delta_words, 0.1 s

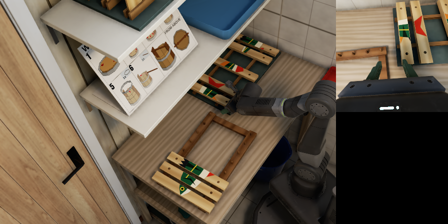R 69 1510 1122, -43 83 35, 62 -1 79, 58. Base. Camera 1604, -11 80 59, 99 14 0

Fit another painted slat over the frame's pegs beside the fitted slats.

R right 28 down 1 away 63 tipaway 1 cw 1
